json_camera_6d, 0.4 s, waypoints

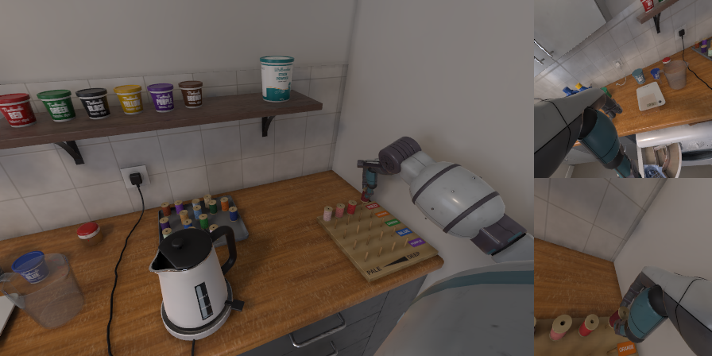R 371 43 923, 2 80 60, 15 -60 79, 12, tips 22 34 153, 23 79 155, 9 55 79. L -604 298 99, 0 85 52, 64 40 -66, 119, tips 21 14 152, 30 -130 154, 6 -130 154. Base. Head -39 32. Camera 632, 0 -85 -52
{"right": {"position": [0.371, 0.043, 0.923], "rotation": [-0.989, -0.074, 0.128, 0.147, -0.596, 0.790], "gripper": 0.012, "thumb": [0.022, 0.034, 0.153], "index": [0.023, 0.079, 0.155], "middle": [0.009, 0.055, 0.079]}, "left": {"position": [-0.604, 0.298, 0.099], "rotation": [0.772, -0.332, 0.542, 0.635, 0.404, -0.658], "gripper": 0.119, "thumb": [0.021, 0.014, 0.152], "index": [0.030, -0.130, 0.154], "middle": [0.006, -0.130, 0.154]}, "base": [0.000, 0.000, 0.000], "head": [-0.689, 0.551]}

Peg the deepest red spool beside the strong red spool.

{"right": {"position": [0.370, 0.046, 0.928], "rotation": [-0.989, -0.064, 0.134, 0.146, -0.580, 0.801], "gripper": 0.000, "thumb": [0.023, 0.044, 0.150], "index": [0.025, 0.069, 0.153], "middle": [0.009, 0.055, 0.079]}, "left": {"position": [-0.605, 0.298, 0.100], "rotation": [0.772, -0.332, 0.542, 0.635, 0.404, -0.658], "gripper": 0.119, "thumb": [0.021, 0.014, 0.152], "index": [0.030, -0.130, 0.154], "middle": [0.006, -0.130, 0.154]}, "base": [0.000, 0.000, 0.000], "head": [-0.688, 0.551]}
